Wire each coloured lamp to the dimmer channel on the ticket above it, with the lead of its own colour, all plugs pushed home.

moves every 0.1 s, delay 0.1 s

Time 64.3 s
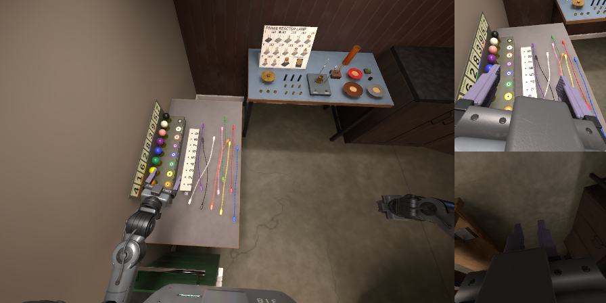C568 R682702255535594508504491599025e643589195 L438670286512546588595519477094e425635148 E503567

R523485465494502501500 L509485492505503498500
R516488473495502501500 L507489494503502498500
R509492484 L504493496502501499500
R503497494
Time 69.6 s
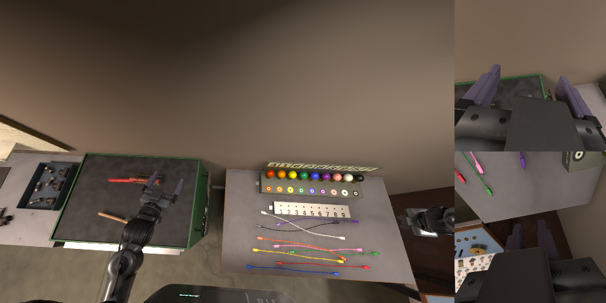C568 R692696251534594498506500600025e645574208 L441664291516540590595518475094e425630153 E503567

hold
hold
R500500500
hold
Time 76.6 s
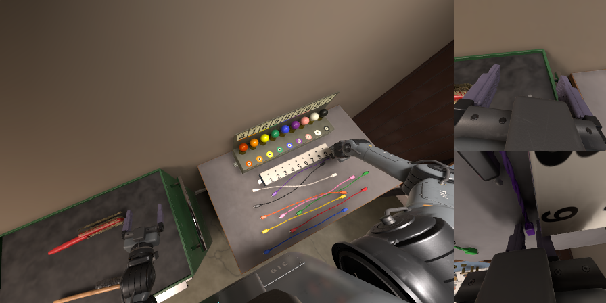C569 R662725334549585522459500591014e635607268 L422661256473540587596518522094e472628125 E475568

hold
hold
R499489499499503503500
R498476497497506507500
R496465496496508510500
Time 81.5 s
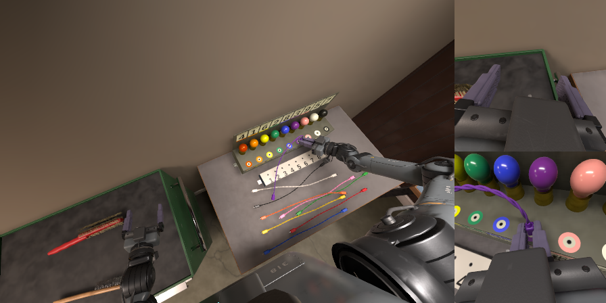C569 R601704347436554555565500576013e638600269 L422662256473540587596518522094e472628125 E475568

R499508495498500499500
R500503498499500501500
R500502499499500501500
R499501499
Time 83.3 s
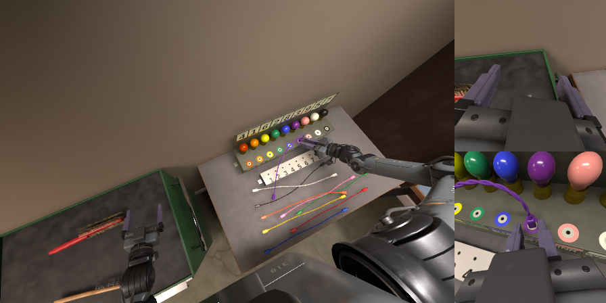C569 R605703343439557555568501574026e641594269 L422661256473540587596518522094e472628125 E475568

R523482458490511491500
R517482456489511491500
R508482455488511492500
R500484456488511492500
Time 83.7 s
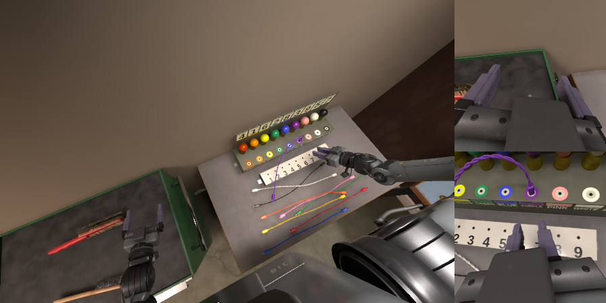C569 R615695325458573554579500561026e643570274 L422662256473540587596518522094e472628125 E475568

R490487457488511492500
R481490458488511493500
R473494461487511494500
R469498465486511495500
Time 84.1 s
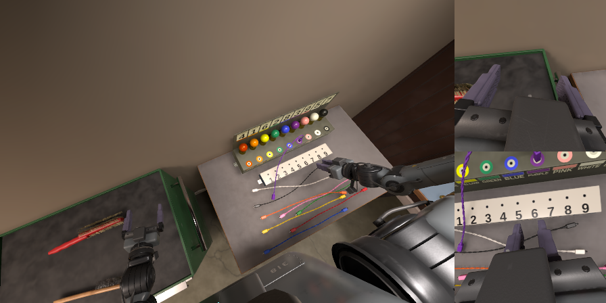C569 R611689306477586545589500546026e639554279 L422661256473540587596518522094e472628125 E475568

R465502469486511495500
R463505471486511495500
R462507473486511496500
R462510476486511497500
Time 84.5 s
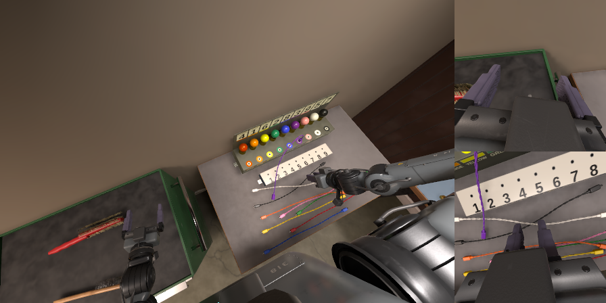C569 R596689291491596528595501530026e639554279 L422661256473540587596518522094e472628125 E475568

R463513478485511497500
R465514480485511497500
R467517483486511498500
R468521484485511498500
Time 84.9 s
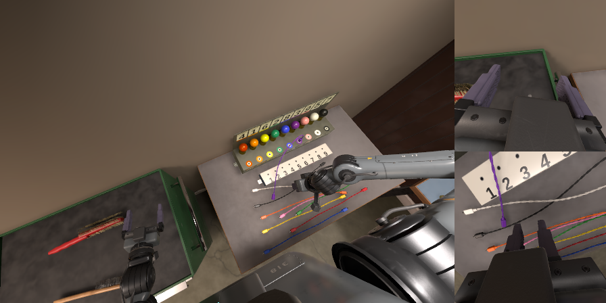C569 R580694281498600508599501513026e643578273 L422661256473540587596518522094e472628125 E475568

R469524486484512499500
R472527488485512500500
R477530489485511500500
R482531492485510501500
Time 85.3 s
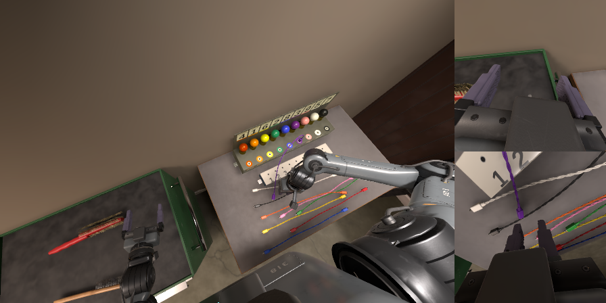C569 R566704275499599486600501495026e634608269 L422661256472540587596518522094e472628125 E475568

R489527496488509502500
R496521498492507501500
R499512499496504501500
hold
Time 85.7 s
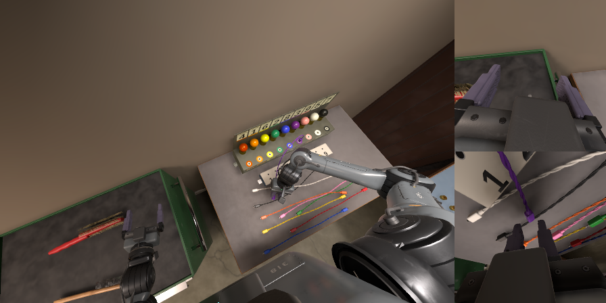C569 R561716273494595469598500481026e626619268 L422662256473540587596518522094e472628125 E475568

R500500500500500500500
hold
R500501500
R501507500500499500500
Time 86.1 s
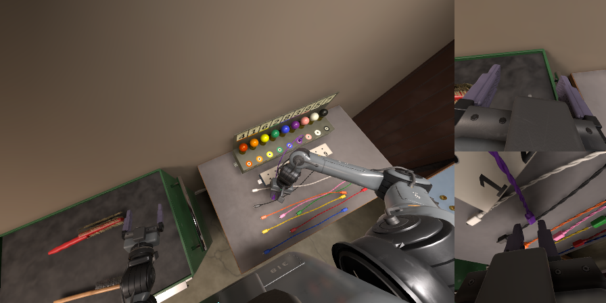C569 R560717273493594468598500480026e625620268 L422662256473540587596518522094e472628125 E475568

R502513500
R501514500500499499500
R501511500
R500506501
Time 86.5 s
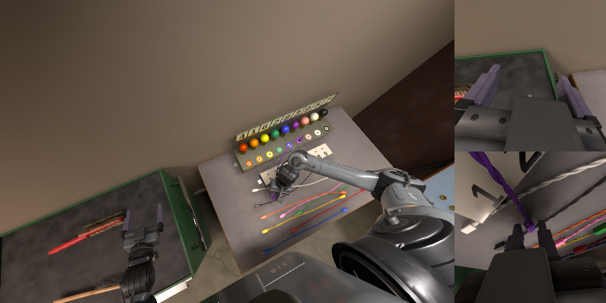C569 R561722273494594467598500482026e624622268 L422662256473540587596518522094e472628125 E475568

hold
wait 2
R500500500500500500474
hold
hold
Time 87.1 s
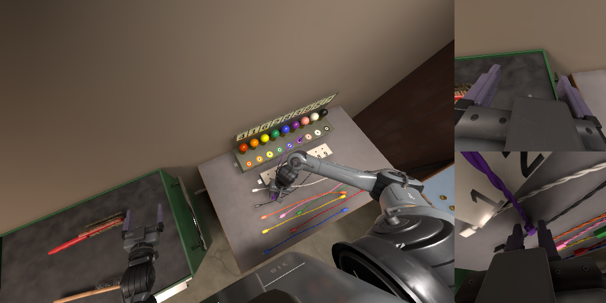C569 R561723273494594468598500482026e623623268 L422662256473540587596518522094e472628125 E475568

hold
hold
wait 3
R500496500503498500500
R501491500507495500500
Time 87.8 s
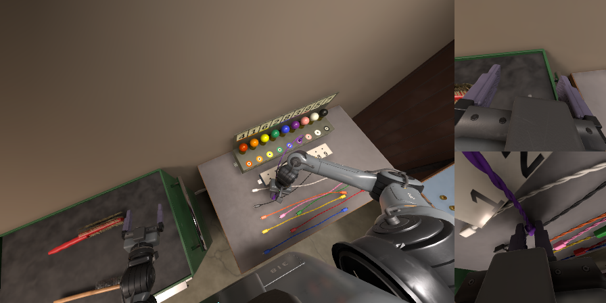C569 R561723273495595468598500482018e623623268 L422662256473540587596518522094e472628125 E475568

R504487500511493499500
R505484501514491498500
R507483503515490499500
R509483506515490500500
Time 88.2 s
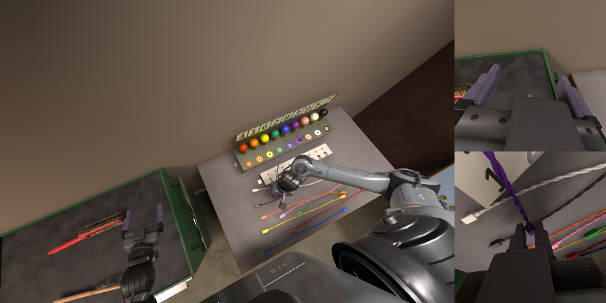C569 R563717273499599485600500494018e628618267 L422662256473540587596518522094e472628125 E475568

R512485508515490500500
R513487509515490501500
R513488511515489502500
R514489513515489502500
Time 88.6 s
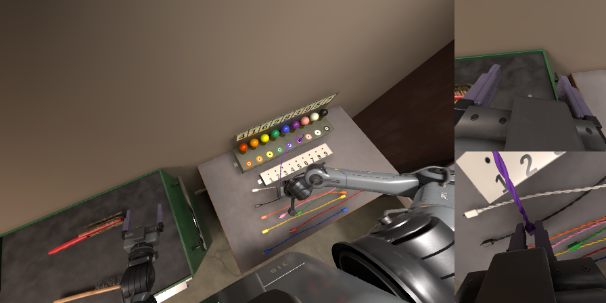C569 R568710277499600508599501510018e637606265 L422661256473540587596518522094e472628125 E475568

R515491515516490503500
R515493516516490504500
R516494518515490504500
R515496521515490504500
